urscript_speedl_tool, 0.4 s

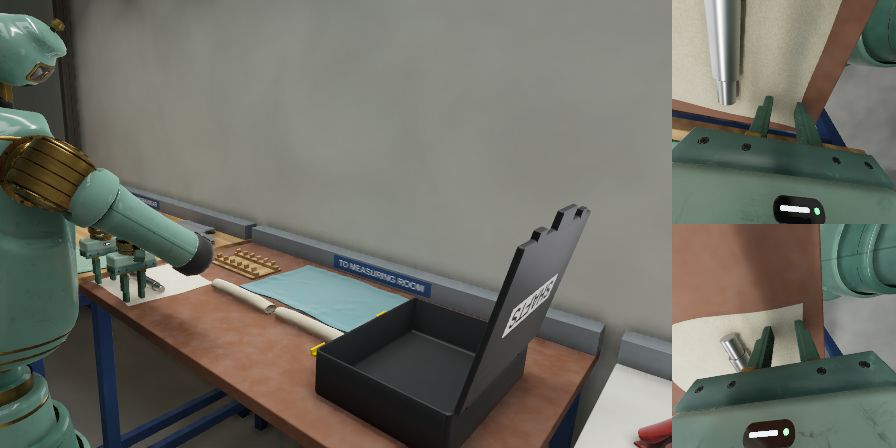R -511 495 1127, 0 100 0, -64 0 -76, 30. L -641 494 1241, -1 100 1, -64 0 -76, 31. Base. Camera 509, 1 24 97, 100 -4 0

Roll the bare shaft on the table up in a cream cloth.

speedl(in_tool([0.000, 0.001, 0.009, 0.00, 0.00, 0.00]), a=5) # right
rq_move(185) # right
speedl(in_tool([0.001, 0.000, 0.013, 0.00, 0.00, 0.00]), a=5) # left
rq_move(184) # left
set_base([0.000, 0.000, 0.000])
